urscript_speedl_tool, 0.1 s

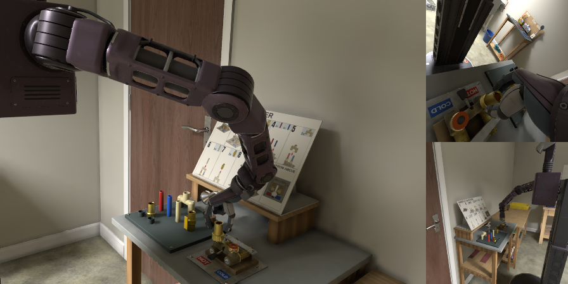R 40 430 854, 1 100 1, -92 1 40, 33, tips 13 17 104, 20 62 105, 5 62 105, -9 34 55, -18 33 50. Base. Camera 513, 1 23 97, 100 -6 0

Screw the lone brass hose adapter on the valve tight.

speedl(in_tool([-0.002, -0.004, -0.001, 0.00, 0.00, 0.00]), a=5)
rq_move(152)
set_thumb([0.000, 0.000, 0.000])
set_index([0.000, 0.000, 0.000])
set_middle([0.000, 0.000, 0.000])
set_ring([0.000, 0.000, 0.000])
set_little([0.000, 0.000, 0.000])
set_base([0.000, 0.000, 0.00])
